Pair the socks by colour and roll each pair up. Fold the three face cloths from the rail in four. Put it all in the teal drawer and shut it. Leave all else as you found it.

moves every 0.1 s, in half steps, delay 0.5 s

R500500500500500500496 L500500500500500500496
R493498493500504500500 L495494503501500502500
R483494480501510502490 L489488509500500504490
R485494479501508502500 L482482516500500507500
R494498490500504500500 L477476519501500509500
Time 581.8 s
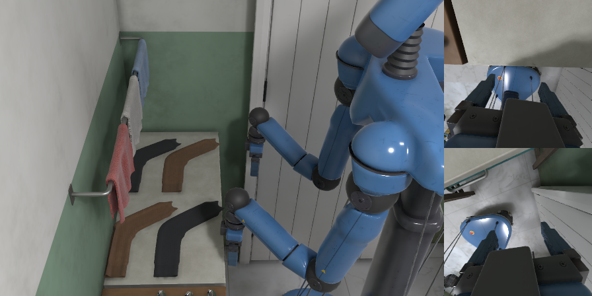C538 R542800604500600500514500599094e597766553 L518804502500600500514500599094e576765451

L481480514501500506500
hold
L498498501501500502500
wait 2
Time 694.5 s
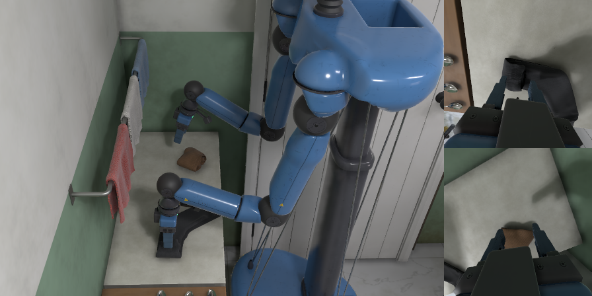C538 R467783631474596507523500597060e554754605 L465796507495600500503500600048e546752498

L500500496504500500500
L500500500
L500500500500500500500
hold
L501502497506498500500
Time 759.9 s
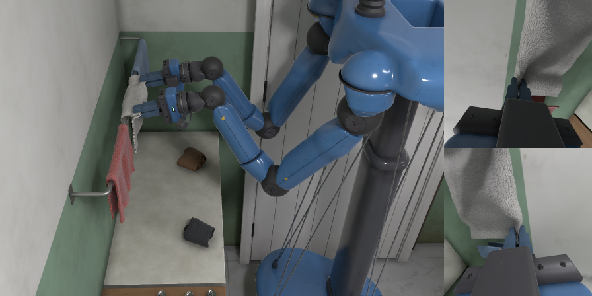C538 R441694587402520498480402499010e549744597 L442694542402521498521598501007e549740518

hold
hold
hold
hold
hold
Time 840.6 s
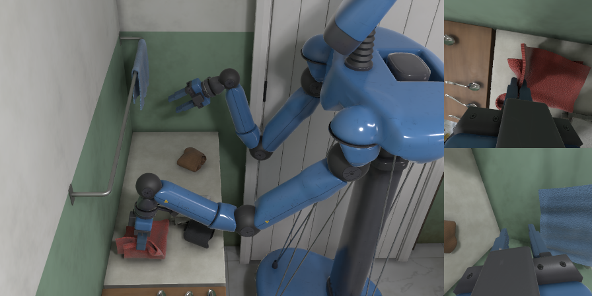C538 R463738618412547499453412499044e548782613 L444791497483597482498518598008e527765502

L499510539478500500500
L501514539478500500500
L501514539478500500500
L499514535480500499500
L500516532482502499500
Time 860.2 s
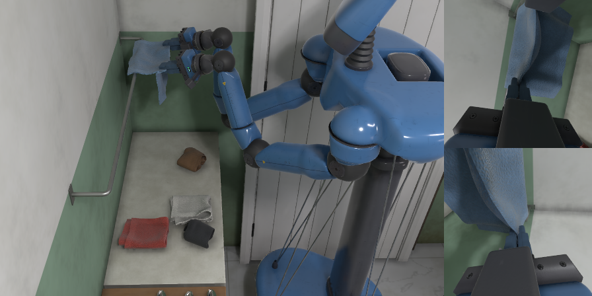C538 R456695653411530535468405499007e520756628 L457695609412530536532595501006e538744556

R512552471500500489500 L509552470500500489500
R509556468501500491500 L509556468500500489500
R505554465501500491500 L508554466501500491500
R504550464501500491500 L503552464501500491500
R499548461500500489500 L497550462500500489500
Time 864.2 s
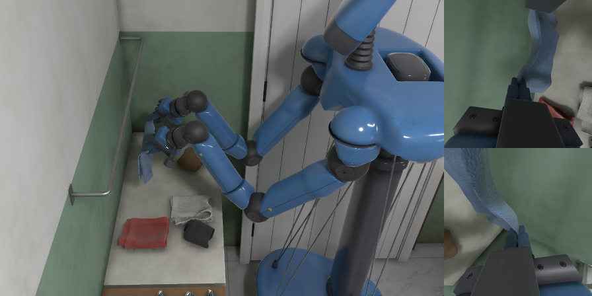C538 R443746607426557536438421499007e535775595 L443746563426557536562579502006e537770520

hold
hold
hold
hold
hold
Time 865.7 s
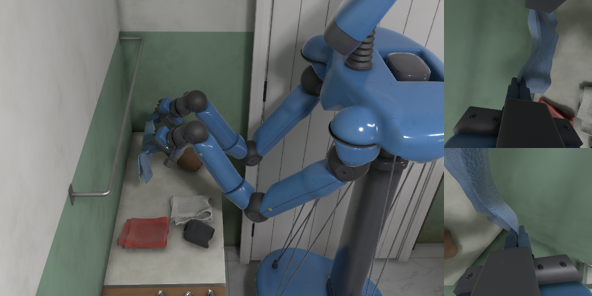C538 R443746607426557536438421499007e535775595 L443746563426557536562579502006e537770520

R483510496 L483512496501500497500
R464522491500500496500 L464524491500500496500
R450532488500500494500 L450532488500500494500
R441536488500500494500 L443536487500500494500
R441540488500500494500 L441540488501500493500
R445540488500500494500 L445540486501500493500
R455540490500500496500 L455540490500500494500
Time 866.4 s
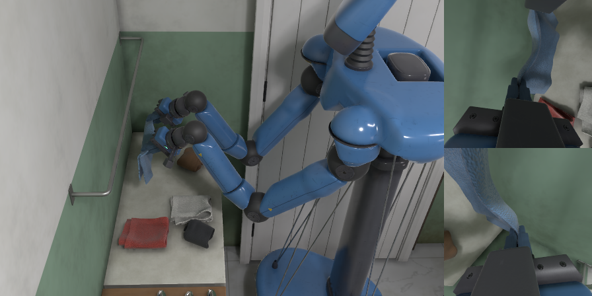C538 R441747606426557536438421499007e535774595 L442747563426557536562578502006e537770520

R467538494500500496500 L465538493
R479536496 L478536498501500497500
R487532499499500498500 L488534498501500497500
R492532501499500498500 L493532499
R496532500499500498500 L496532500499500498500
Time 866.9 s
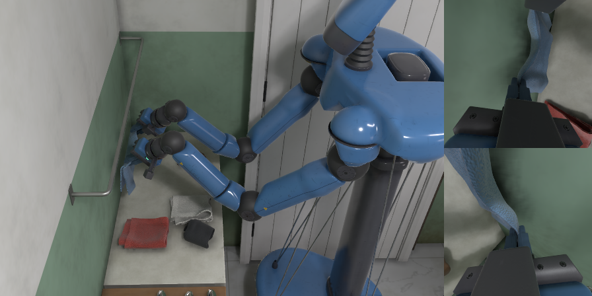C538 R426757603430562536433426499007e529770593 L427757560430562536567574502006e530766517

R502532499501500497500 L503532501500500496500
R509532501501500497500 L509532501500500496500
R517532499498500496500 L517532499
R522530500498500496500 L522530500498500496500
R523528499500500496500 L524528501500500496500
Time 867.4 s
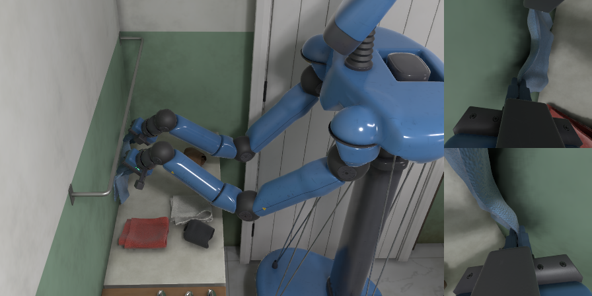C538 R420767602432564536431427499007e528769593 L421767559432563536569573502006e529765516

R524530501 L524530501500500496500
R526532500500500496500 L527534502500500496500
R528534499500500496500 L527534502500500496500
R530534500500500494500 L530534500500500494500
R533534501500500494500 L533534501500500494500
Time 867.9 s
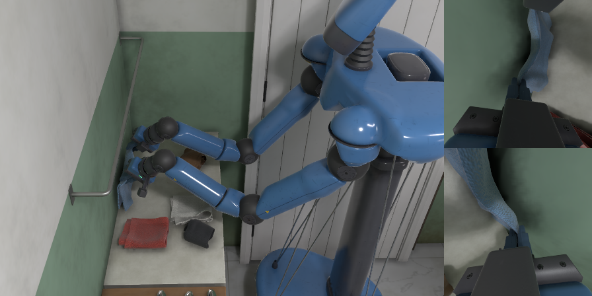C538 R423776602434566536429429499007e532772594 L423776559434566536571571502006e533768515

R535534501500500494500 L535534501500500494500
R535534501501500493500 L535532501501500493500
R533530501501500493500 L534530499501500493500
R531528502500500494500 L532530500500500494500
R530526500500500496500 L529524501500500494500
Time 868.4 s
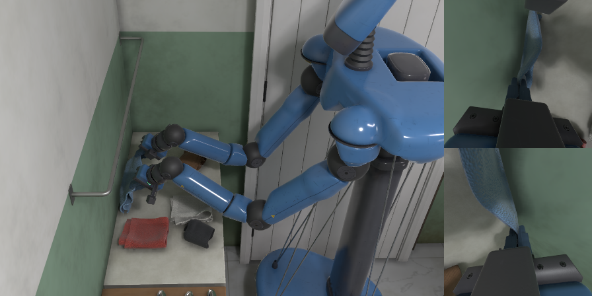C538 R430785602437568536426432499007e539777595 L431785559436568536574568502006e539774514

R530524500500500496500 L529524503500500494500
R529522501500500496500 L529522503500500496500
R527520502500500496500 L529520501500500496500
R528520499500502494500 L528520499500502496500
R526518500 L526520500500502496500
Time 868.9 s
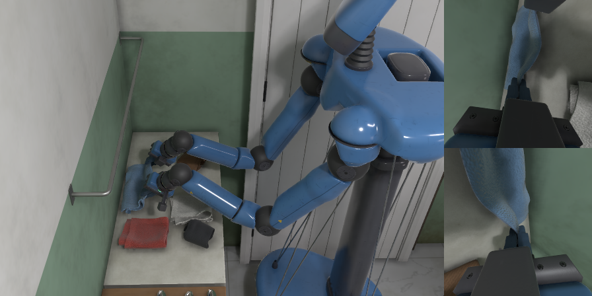C538 R439794603441572536422437498007e547782596 L440794559440572536577563502006e546779513

R524516501500500496500 L524516501500500496500
R522514500 L522514500500500496500
R519512499 L518512501500500496500
R515510500499500498500 L515510500
R509506501
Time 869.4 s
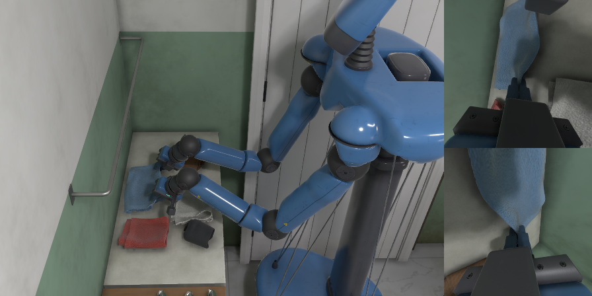C538 R447801603444574536420440499007e553785597 L448801560444574536580560502006e552782511

hold
R500500500 L500502500
hold
R500498500 L500500500
R496488500 L498488501500500500500
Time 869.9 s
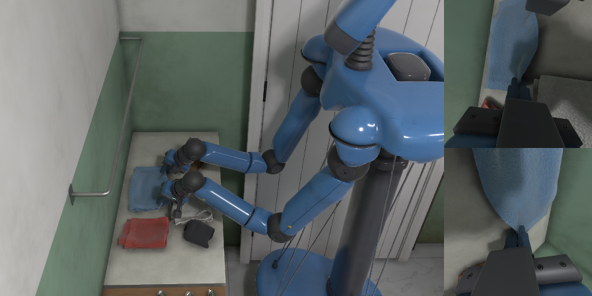C538 R452804603446576536418442499007e558787597 L453804560446576537582558502006e556784510

R491476499500500504500 L494476500499500503500
R489466500500500506500 L489466500500500504500
R487460501500500506500 L487460499500500506500
R485456500500500506500 L485458500499500507500
R485456500500500506500 L485456500499500507500
R480452499499500507500 L480452499501500508500
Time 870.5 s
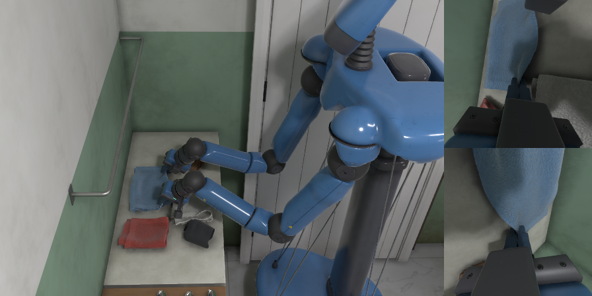C538 R452804603446576536418442499007e557787597 L453804560446576537582558502006e556784510

R476450499499500509500 L476448499501500508500
R471444499499500509500 L471444499499500509500
R470440500501500508500 L469440498499500509500
R465442499500500506500 L465440499501500508500
R463446500499500507500 L463444500500500506500
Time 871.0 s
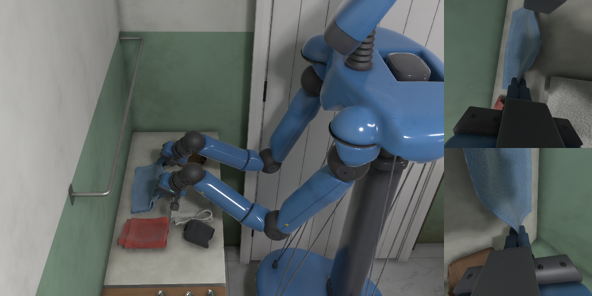C538 R449793603441572536422438498007e553785597 L449793560442573536578562501006e552782512

R463452500499500507500 L462452498499500507500
R465460499500500506500 L465460499499500507500
R465468499 L465468499500500506500
R465474499500500504500 L465474499
R463478500500500504500 L462478498500500504500
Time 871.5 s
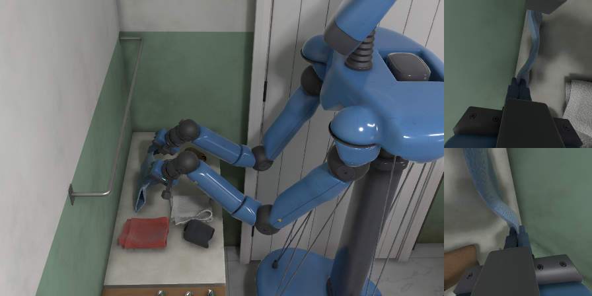C538 R440778603436568536427432498007e544780595 L441778559436568537573568502006e544777514

R463480500 L462482498
R465484499499500503500 L465484499
R467486499 L468484500502500504500
R473486498501500502500 L473488498
R480488499501500502500 L480490498
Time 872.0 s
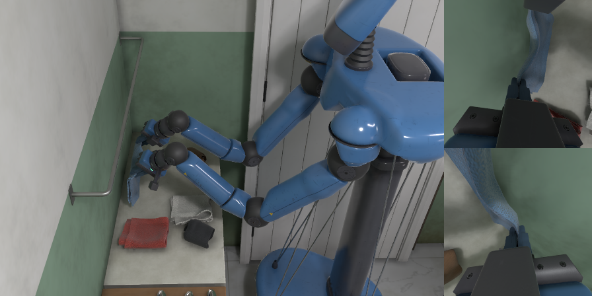C538 R430768603433565536430429499007e535774594 L431768559433565536570571502006e535771516

R488494498 L489492500
hold
hold
L502500499
hold
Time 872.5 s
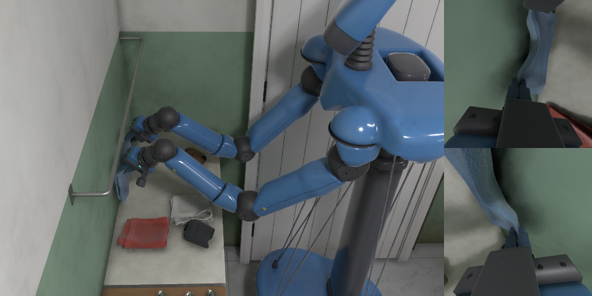C538 R421764603432564536431427499007e528768593 L422764559432563537568573502006e529765516

hold
hold
hold
hold
R500508500 L500508500
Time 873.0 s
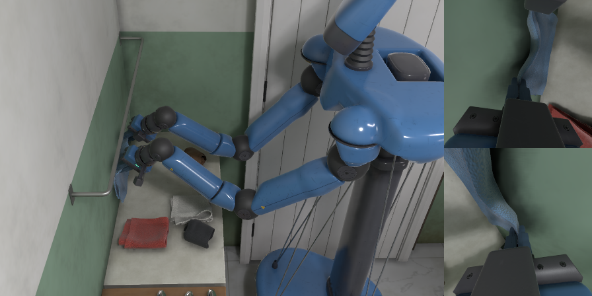C538 R419763602431563536432427499007e527767593 L420763559432563537568573502006e528763516

R498520501499500498500 L497520499499500498500
R498528501500500496500 L496528500498500496500
R496530500500500494500 L496530500500500496500
R497528499500500496500 L498528501500500496500
R500524500500500496500 L500524500500500496500
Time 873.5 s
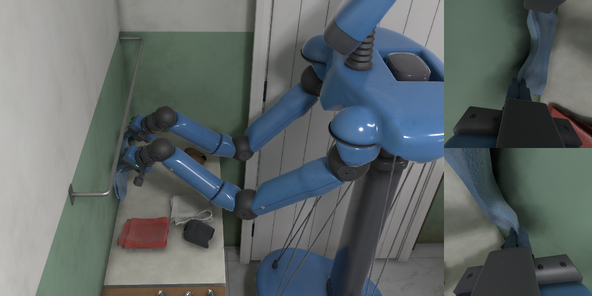C538 R419763602431563536432427499007e527767593 L420763559432563537568573502006e528763516

R509518501500500496500 L507518501500500496500
R515512500500500496500 L515514500500500496500
R524510501500500496500 L526510500500500496500
R530510500500500496500 L530508500500500496500
R535512501500500494500 L535512501500500496500
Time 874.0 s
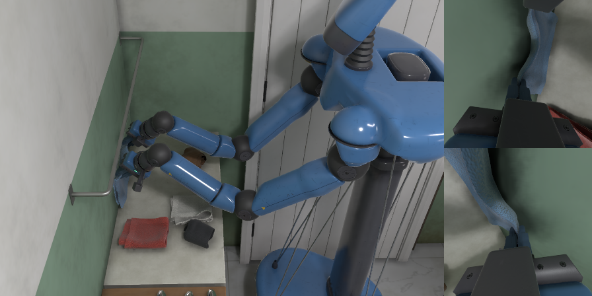C538 R419770602434566536429429499007e528768593 L419770559434566536571570502006e528764516

R535512501 L535514501500500496500
R535516501500500496500 L535516501500500494500
R535518501500500496500 L536516503
R532522500500502494500 L533522501498500496500
R530524500 L530524500500500496500
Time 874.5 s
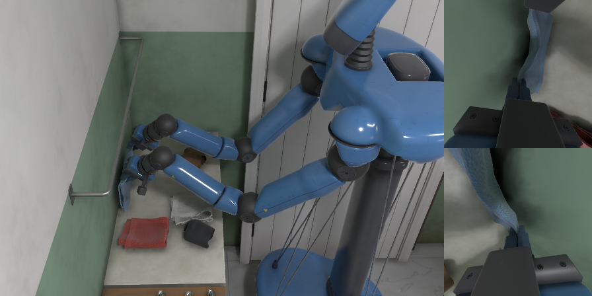C538 R423775602437569536426433498007e531771594 L424775559437568537574567502006e531767515

R529526501500500496500 L529526501500500496500
R526530500500500496500 L526530500500500496500
R524532501500500496500 L524530501500500496500
R524532501 L524532501500500496500
R524530501501500497500 L524532501500500496500
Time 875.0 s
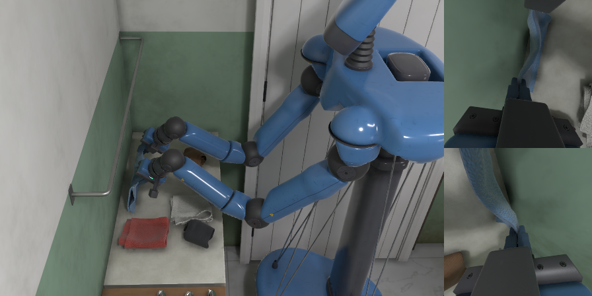C538 R433779603440571536423436499007e537776594 L434779559440571536577564502006e537772515

R526532500500500496500 L526532500
R526532500 L526532500498500496500
R526532500499500498500 L525532503500500496500
R526532500498500496500 L525532503
R524534501 L526534500501500497500
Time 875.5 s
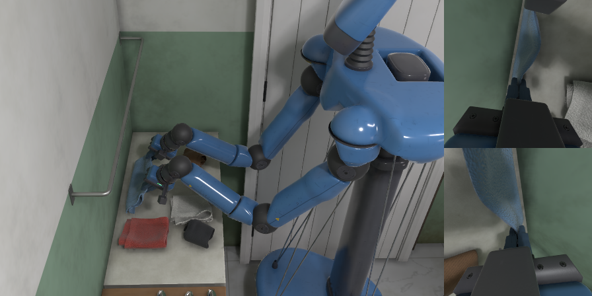C538 R440787603442573536421439499007e544780595 L441787559442573536579561502006e543777513

R524532501501500497500 L525532498
R523530499501500497500 L523530499498500496500
R520526501 L520526501
R515520500499500498500 L516520502
R509510501 L509512501
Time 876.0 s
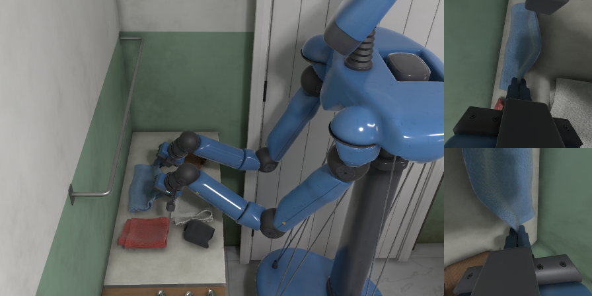C538 R447796603444575536419441499007e551784596 L448796560444575536581559502006e550781512

hold
hold
hold
R504494500 L504494500
R508488499501500502500 L509488501
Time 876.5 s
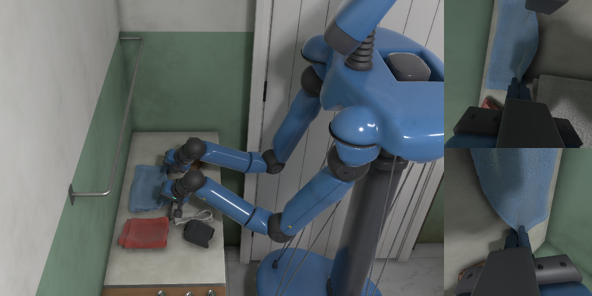C538 R452804603446576536418442499007e558787597 L453804560445576536582558502006e556784510

R511484500 L512486502501500502500
R513484501501500502500 L513484501
R515488500499500503500 L515486500501500502500
R515492500 L515492500501500502500
R515494500501500502500 L515496500
R513496501501500502500 L513496501499502503500
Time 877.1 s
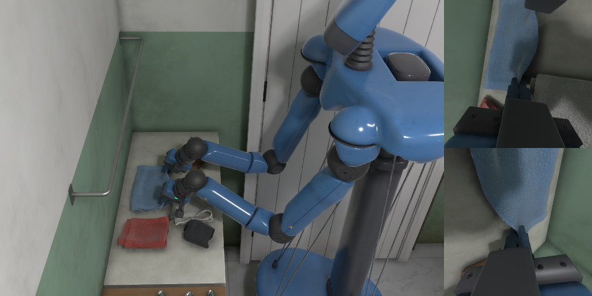C538 R454803603446576536418442498007e559787598 L454803560446576536582558502006e557785510

R509498501
L502500499500500500500
R500500500 L500500500
hold
R498500501500500500510 L500498500500500500510
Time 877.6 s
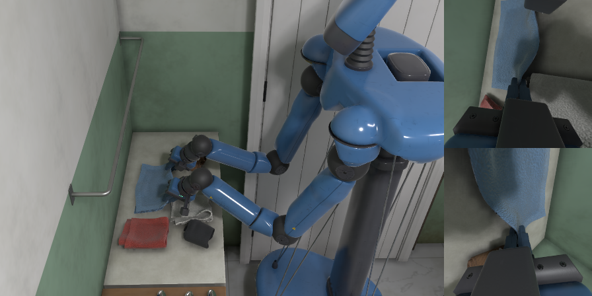C538 R458801603444575536420441498007e562788598 L458801560444574536580559502006e560786510

R496500500500500500505 L497498499500500500505
R493500499500500500510 L493498499500500500511
R491500499 L489498500
R489500500500500500505 L489498500500500500507
R489502500 L491496499
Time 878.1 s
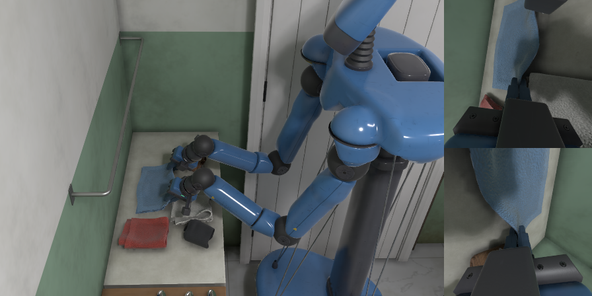C538 R459800603444574536420440498007e563789598 L459800560444574536580560502006e561786509

L493496499
R506496500 L502494499
R516492498501500502503 L513492499500500500503
R527490497 L523490497
R532488498 L527488497
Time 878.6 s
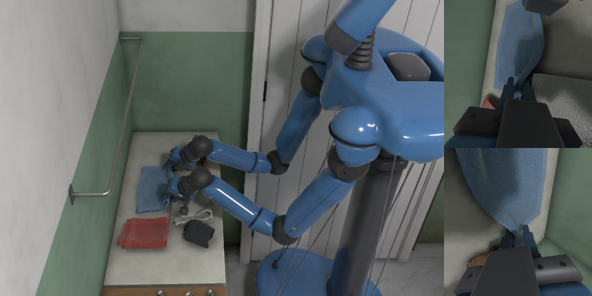C538 R456801603444574536420440498022e561788598 L457800560444574536580560502023e559786510

R528488495 L529488497
R521486493497502499504 L527486493
R511480491494504500500 L527478487
R506474489490506502500 L528472478499498503503
R502468484483510505500 L527466465496498506500
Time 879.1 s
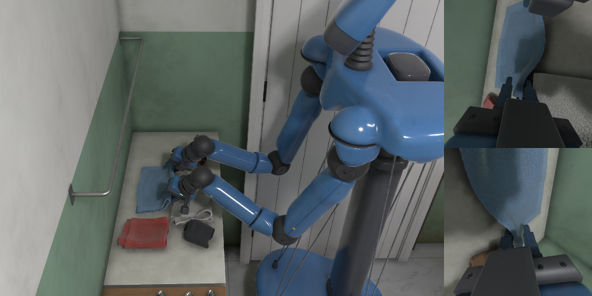C538 R459800603443574536420440498025e563789598 L459798559444574536580560502026e560786510

R501464480477514507505 L526460453496498506504
R502466478475520508500 L523458445495496504500
R501472476473522509503 L519462440493494505500
R497482473474524506500 L515468436492494508500
R497492471476524505503 L511472433494494507503
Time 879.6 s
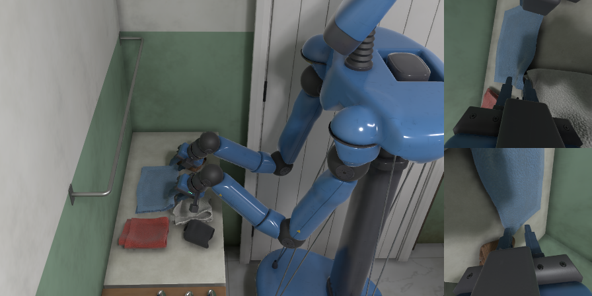C538 R464795601444575534421439503029e565789598 L467793556443574536579561502026e565788508

R495496467480526504500 L509474427494494507500
R494500466479528502500 L507478423492494508500
R489500463479528502500 L507480422492492508500
R488500460480530499505 L506482420492492506503
R485500459480530498500 L504482420492492506500
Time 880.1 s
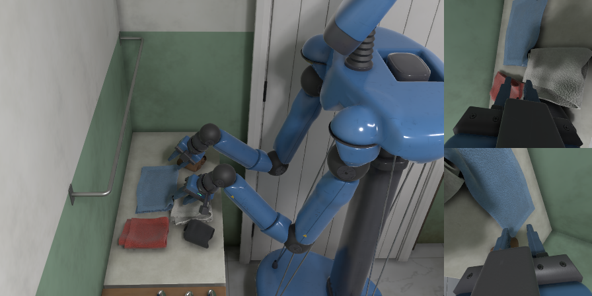C538 R464787594444578527429438532037e560788596 L472783541437572530575566502030e569790504

R485502459478530498503 L505484422492492508500
R485502459478530498500 L504486425492492508500
R484500457480528498503 L505486429492492508503
R482500457480528498500 L505486433493492505500
R481500458479530496500 L503488440493494505500
